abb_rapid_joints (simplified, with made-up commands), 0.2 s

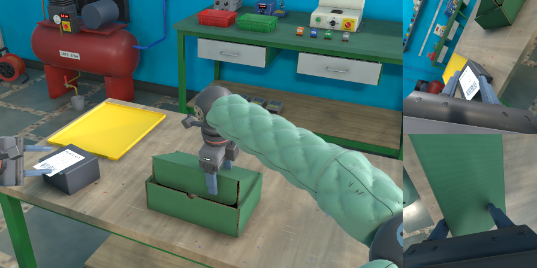R joints 120 37 -110 98 104 -80 -33, 825 -150 122, 19 -1 -98, 98 -1 19, 80. L joints 135 69 -125 138 43 -52 7, 684 261 139, 88 -21 -43, -47 -24 -85, 44. Torso joints 459. Base. Camera 54 -450 707, 79 36 -49, 42 -91 1
T_ROB_R: MoveAbsJ [120.4,37.3,-109.9,97.6,103.9,-80.5,-32.6], v10, fine, tool0;
T_ROB_R: g_MoveTo 80.4;
T_ROB_L: MoveAbsJ [135.4,68.7,-125.3,138.5,43.1,-51.7,7.2], v10, fine, tool0;
T_ROB_L: g_MoveTo 44.1;
Set_torso [459.1];
Set_base [0.0,0.0,0.0];

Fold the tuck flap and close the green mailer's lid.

T_ROB_R: MoveAbsJ [120.7,37.7,-110.6,98.9,103.5,-79.3,-31.9], v40, fine, tool0;
T_ROB_R: g_MoveTo 79.6;
T_ROB_L: MoveAbsJ [140.5,74.0,-127.5,138.1,53.5,-52.3,-18.2], v300, fine, tool0;
Set_torso [458.1];
